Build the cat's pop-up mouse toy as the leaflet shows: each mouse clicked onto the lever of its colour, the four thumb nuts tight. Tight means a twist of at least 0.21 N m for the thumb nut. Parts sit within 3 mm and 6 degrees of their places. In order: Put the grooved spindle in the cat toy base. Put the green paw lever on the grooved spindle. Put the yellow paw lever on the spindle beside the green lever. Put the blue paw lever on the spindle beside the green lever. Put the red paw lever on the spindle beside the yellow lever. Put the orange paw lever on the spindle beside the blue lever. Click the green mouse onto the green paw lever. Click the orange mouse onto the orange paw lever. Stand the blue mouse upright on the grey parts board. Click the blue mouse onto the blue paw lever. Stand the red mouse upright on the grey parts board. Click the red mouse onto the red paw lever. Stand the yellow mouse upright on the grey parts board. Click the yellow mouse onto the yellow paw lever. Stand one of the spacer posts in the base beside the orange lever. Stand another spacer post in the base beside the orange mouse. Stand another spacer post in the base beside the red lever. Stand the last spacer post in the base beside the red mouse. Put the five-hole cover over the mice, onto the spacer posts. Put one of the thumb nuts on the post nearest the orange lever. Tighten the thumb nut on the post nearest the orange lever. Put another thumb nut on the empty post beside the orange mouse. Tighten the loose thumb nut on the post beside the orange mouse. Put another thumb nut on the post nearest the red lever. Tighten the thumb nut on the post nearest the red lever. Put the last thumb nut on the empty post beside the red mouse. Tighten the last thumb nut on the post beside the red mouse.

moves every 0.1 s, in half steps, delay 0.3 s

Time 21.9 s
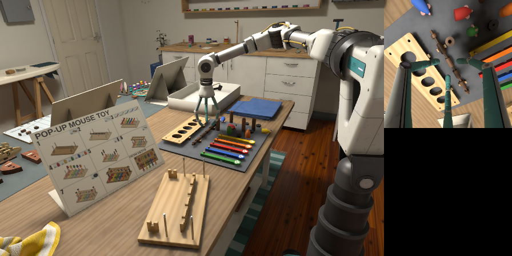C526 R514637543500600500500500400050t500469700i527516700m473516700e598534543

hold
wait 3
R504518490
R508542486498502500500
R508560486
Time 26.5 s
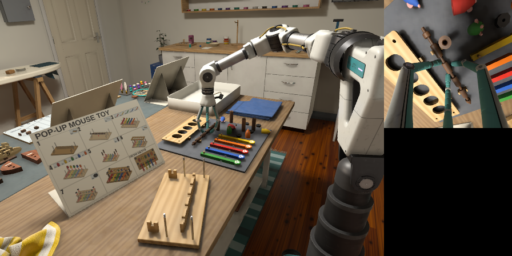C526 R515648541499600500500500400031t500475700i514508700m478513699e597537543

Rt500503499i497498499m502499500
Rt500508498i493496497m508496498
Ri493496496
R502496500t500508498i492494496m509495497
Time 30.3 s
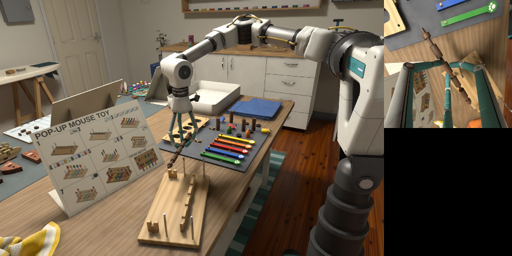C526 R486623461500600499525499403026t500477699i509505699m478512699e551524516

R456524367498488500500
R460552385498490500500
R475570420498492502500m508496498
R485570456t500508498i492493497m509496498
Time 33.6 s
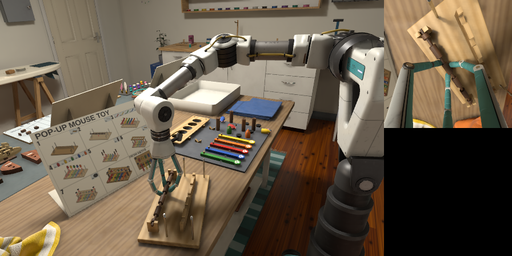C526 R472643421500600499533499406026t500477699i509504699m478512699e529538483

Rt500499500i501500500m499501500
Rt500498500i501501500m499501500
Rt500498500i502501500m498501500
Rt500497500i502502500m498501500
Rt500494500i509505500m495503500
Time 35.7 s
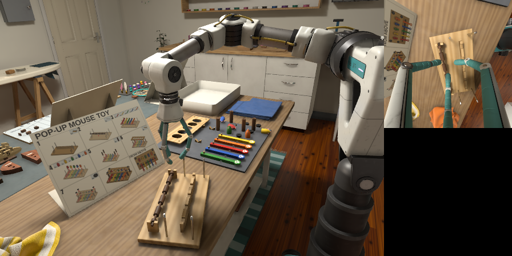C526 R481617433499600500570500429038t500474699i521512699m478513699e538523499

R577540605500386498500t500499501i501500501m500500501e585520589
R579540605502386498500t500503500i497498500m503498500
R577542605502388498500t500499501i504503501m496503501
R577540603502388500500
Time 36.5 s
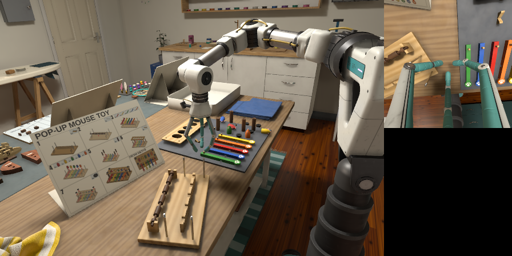C526 R506631469500600500588500548031t500478699i519511699m482511699e565530529

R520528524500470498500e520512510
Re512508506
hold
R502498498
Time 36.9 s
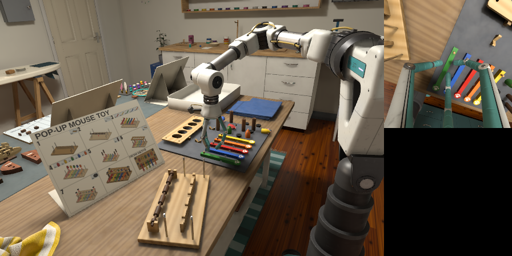C526 R515639483500600500555500584032t500477700i520512700m481512699e578533536

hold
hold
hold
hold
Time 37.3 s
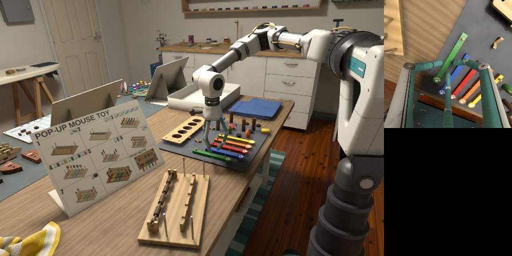C526 R516640484500600500550500587032t500477700i520512700m481512699e579534537

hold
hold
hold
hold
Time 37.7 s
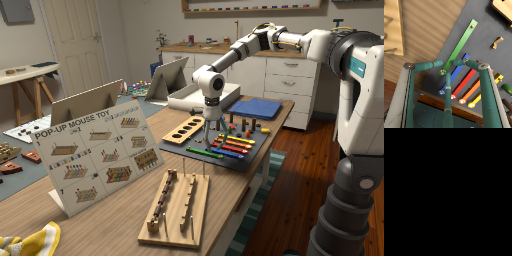C526 R516640484500600500550500587032t500477700i520512700m481512699e579534537

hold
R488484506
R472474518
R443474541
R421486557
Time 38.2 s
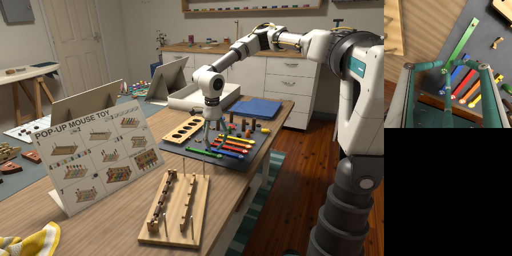C526 R516640484500600500550500587032t500477700i520512700m481512699e579534537

R421504555
R439518543
R466518524502498502500
hold
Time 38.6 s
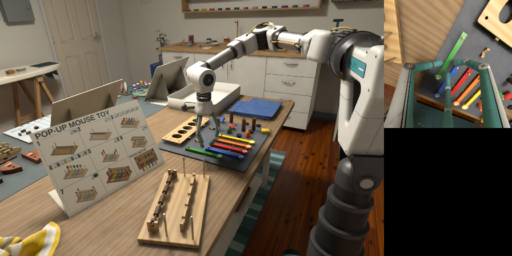C526 R507637491500600500550500587032t500477700i520512700m481512699e578533536

hold
hold
R500498498
hold
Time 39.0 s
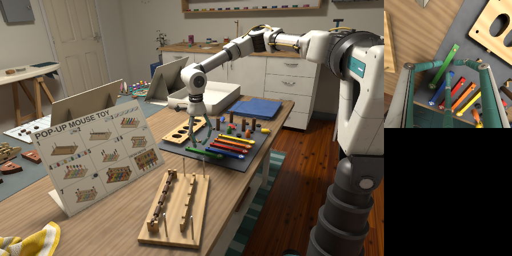C526 R501640495500600500549500587032t500477700i520512700m481512699e574535534

R496506500500502500500
R492520502
R490536504498502498500e482516490
R492546502
R496542502t500505500i495497500m504497500
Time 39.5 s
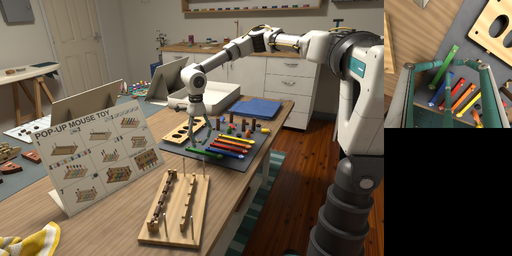C526 R500641496500600501550500587032t500477700i520512700m481512699e574535534

hold
R502510498t500505500i495497500m504497500
Rt500505500i495497500m504498500
Rt500500499i495497500m504498500
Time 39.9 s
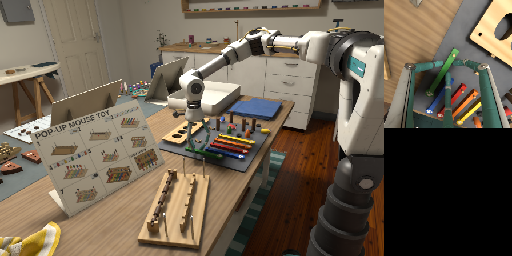C526 R498648497501600500550500587027t500480700i517510700m483510699e571538533

Rt500499500i500499500m504497500
Rm504496500
Rm504497500
Rm505496500
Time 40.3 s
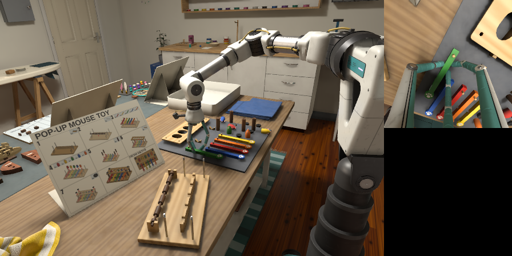C526 R499649496501600500550500587019t500481700i512508700m487509700e571539533

Rm505496499
Rm505496499
Rm505495499
Rm505495499
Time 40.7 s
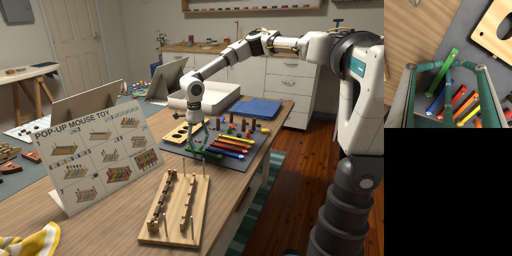C526 R499649496501600500550500587018t500480700i514508700m491507700e571539533

Rt500505498i496498498m503496498
Rt500510497i490494496m508493496
Rt500514495i485491494m513490493
Rt500515495i488492495m514489492
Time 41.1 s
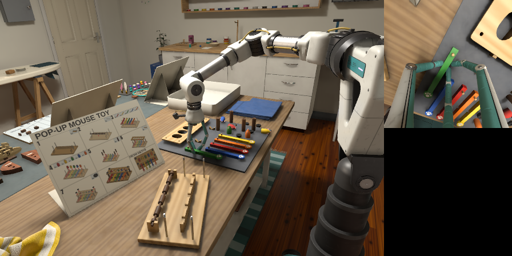C526 R499649496501600500550500587016t500479700i513508700m495505700e571539533

Ri491493496m511489493
Rm510488494
hold
hold
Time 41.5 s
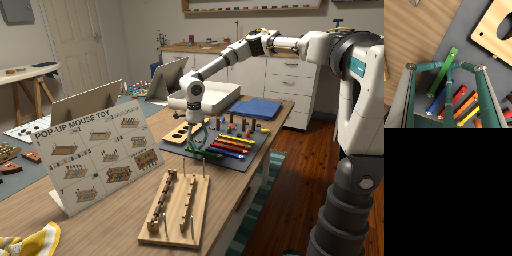C526 R499649496501600500550500587009t500482699i507505698m498506698e571539533

Ri492492496m509487494
hold
hold
hold
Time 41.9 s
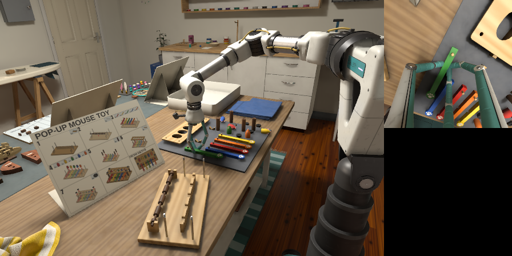C526 R499649496501600500550500587009t500482699i507505698m498505698e571539533

Rm508486495
hold
hold
hold
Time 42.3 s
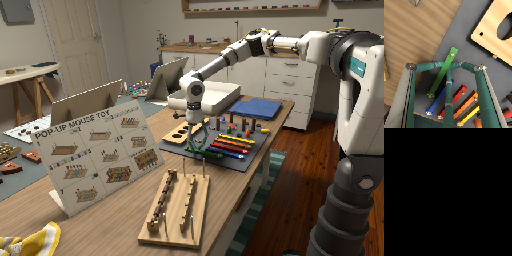C526 R499649496501600500550500587009t500482699i507505697m498505698e571539533

hold
Ri493492497m508485494
hold
hold
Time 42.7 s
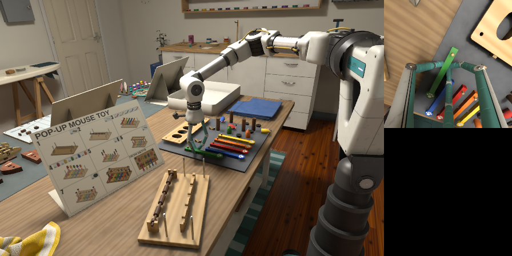C526 R499649496501600500550500587009t500481699i507505697m498505699e571539533

hold
hold
hold
Ri495493497m507485494
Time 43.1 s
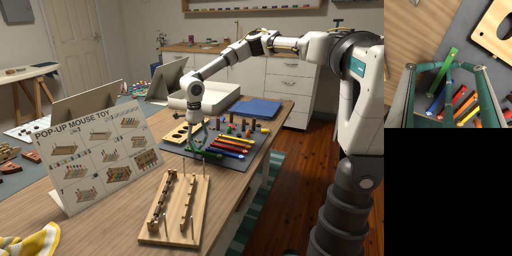C526 R499649496501600500550500587009t500481699i507505698m497505699e571539533

hold
hold
hold
hold
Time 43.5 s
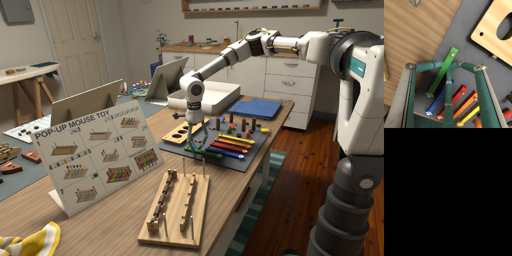C526 R499649496501600500550500587009t500481699i507505698m497505698e571539533

hold
hold
hold
hold
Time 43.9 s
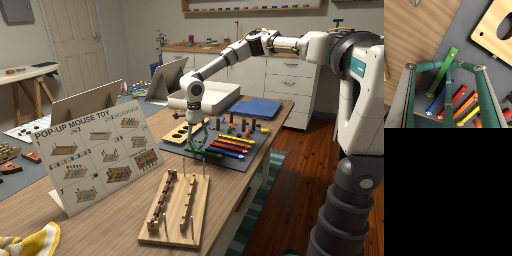C526 R499649496501600500550500587009t500481699i507504697m497504698e571539533

Ri496492498m507485495
R500494498
R500474498
R500444498
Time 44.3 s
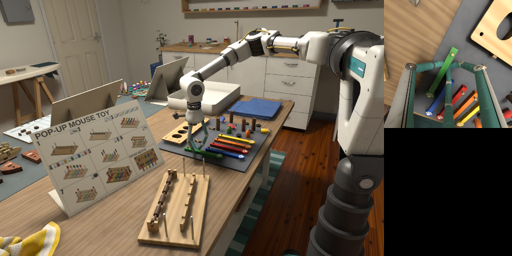C526 R499649496501600500550500587009t500481699i507504697m497504698e571539533

R502404498
R502372494500504500500
R498356478500520500500e514440504
R493360454502540500500
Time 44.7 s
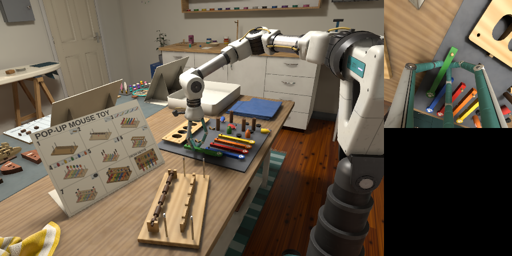C526 R498642496500600500550500587009t500481699i508504698m498504699e573536533

R487398424502568500500
R483442400502590500500
R480480384502606502500
R478498380502612502500
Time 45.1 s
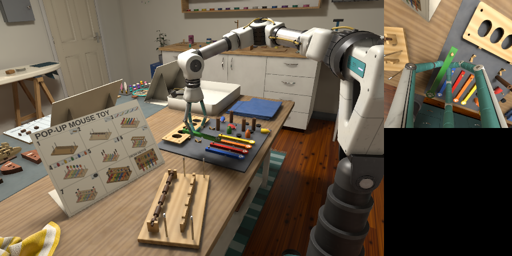C526 R497622493500600500562500579009t500481699i508504698m498504699e574528534

R478504378500616504500
R478506376500616504500e429484439
R478508376498616506500
R478508378500616506500
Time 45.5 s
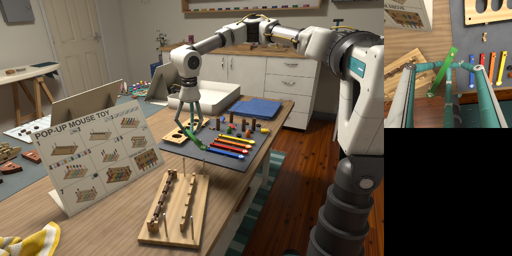C526 R494618475499600502595500531009t500481699i508504698m498504699e564524527

R480508378498616506500
R480508378498616506500
R480506376496616506500
R478506376496616506500t500516495i497492498m506486495
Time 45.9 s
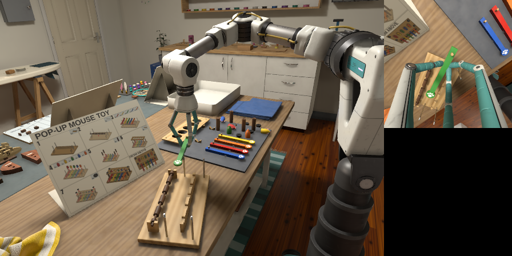C526 R490620455498600503594503467009t500481699i508504698m498504699e552521516

R478506378496616506500
R478510378496616508500
R480524380496614508500e447500395
R480540386496608508500e453506395
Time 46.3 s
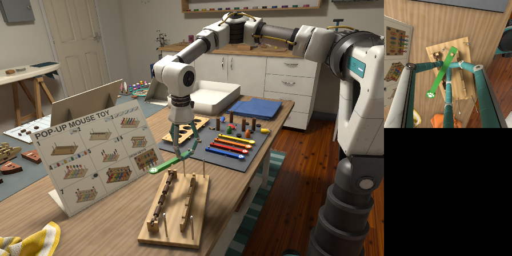C526 R486621435496600503554505416009t500481699i508504698m498504699e540521502

R487558414498580506500e463524416
R493568448498550504500e475538448
R498554476
hold
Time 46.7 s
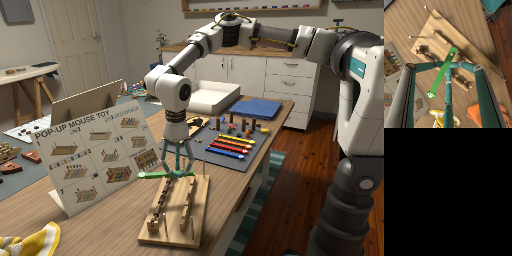C526 R482626416495600505493504400009t500481699i508504698m498504699e531521484

hold
hold
hold
hold
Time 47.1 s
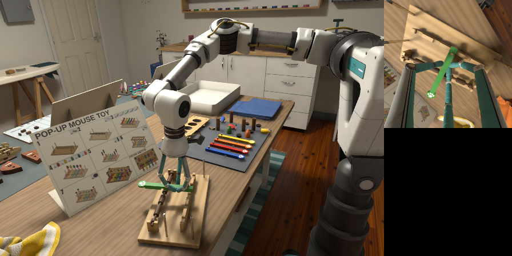C526 R481634411495600505478504402009t500481699i508504698m498504699e528525477

hold
R502500498500502498500
R502504496500502494500
R502508496500502490500
R500512496
R500514498
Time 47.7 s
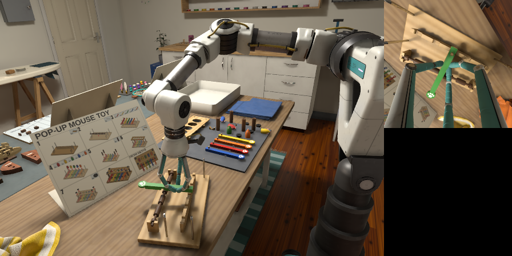C526 R481634411495600504478503403009t500481699i508504698m498504699e528526477

R502514498
R502514498
R502512496
R502512496
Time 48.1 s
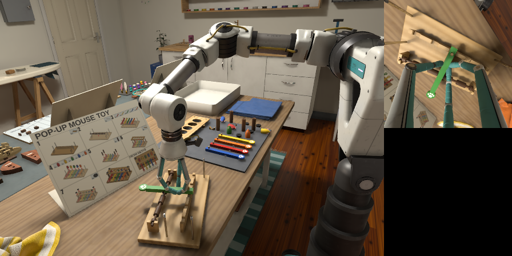C526 R482637411499600504477504403009t500481699i508504698m498504699e527528476

R500512498
R500512498
hold
R502504498
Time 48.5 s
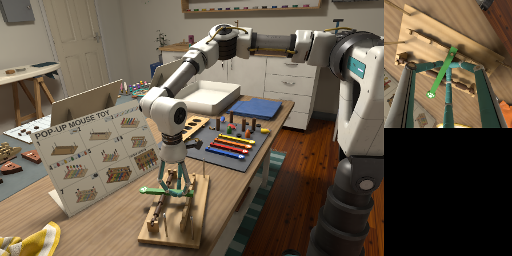C526 R482639411499600504477504403009t500481699i508504698m498504699e527530476

hold
hold
Rt500511497i498494499m504492497
Rt500503500i500499500m501498500
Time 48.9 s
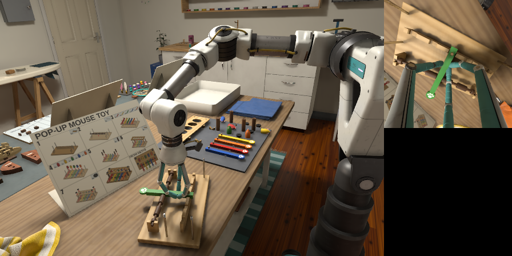C526 R482640411499600504477504403009t500481699i508504698m498504699e527531476

Rt500499500i501500500m499500500
Rt500499500i501501500m499500500
Rt500498500i502501500m498500500
Rt500498500i502501500m497501500
Rt500495499i507504500m491503500
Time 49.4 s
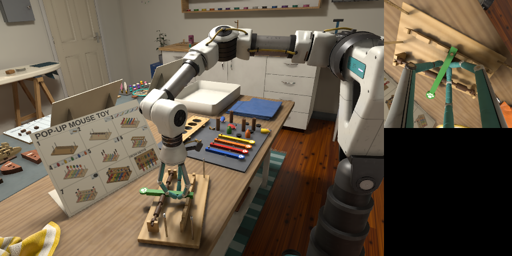C526 R482641411499600504477504403012t500479700i509505698m497505699e527531476

Rt500496500i507504501m484506500
Rt500499500i506504501m488505500
Rt500503501i503502501m494502501
R502490498t500504500
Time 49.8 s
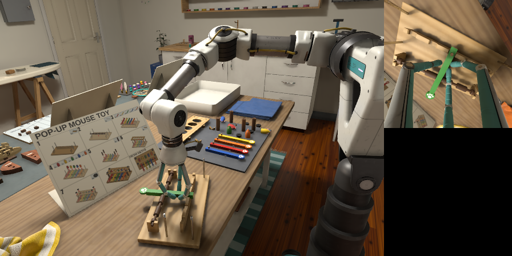C526 R482641411499600504477504403023t500474699i514508698m490508699e527531476

R502466498t500503500
R504434502
R508396514500502500500
R520380534500504500500t500499500i502501500m499500500
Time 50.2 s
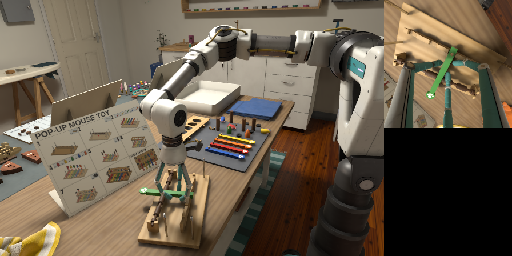C526 R482640411499600504477504403031t500477700i518510699m481511700e527531476

R541396569500506500500
R557430601500506500500
R570470625498506498500
R574498637498506498500e578486627
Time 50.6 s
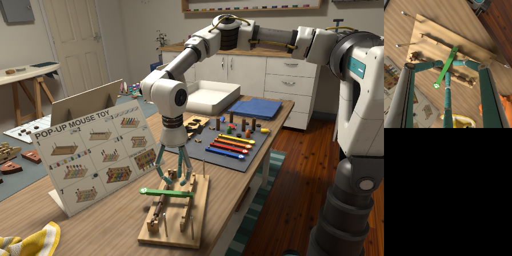C526 R483624414499600504476504403032t500477700i519511700m481511700e529523480

R578514639498508498500
R578518639500512498500
R578520639500514498500
R578520639500516498500
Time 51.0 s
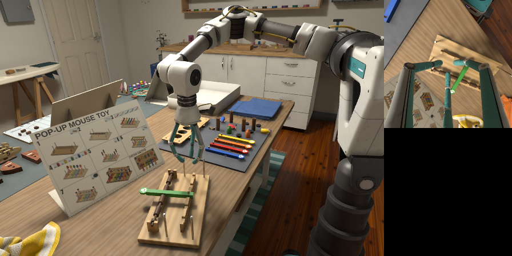C526 R494619435499600503473503404033t500477700i520511700m480511700e540516499

R578520639500514500500e619516604
R578520639500512500500e627516596
R578520637500512498500e635536592
R578520639500512498500e645554586
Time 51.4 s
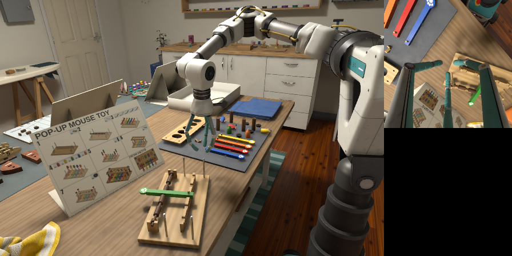C526 R507623459499600502465502406033t500477700i520511700m480511700e557517519

R578520639500512498500
R580520639500510500500e659562564
R578520639500510500500
R578522639500510498500
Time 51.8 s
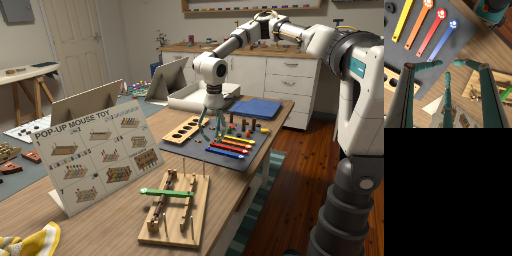C526 R519627482499600501459501409033t500477700i520511700m480511700e579522535

R576528637500510498500
R570538625500510498500
R553550593
R535554560500506500500
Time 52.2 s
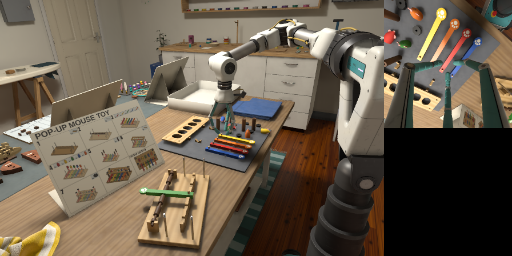C526 R532631506499600500454500411033t500477700i520511700m480511700e605531544

R518538528
R508518510502502500500
hold
hold
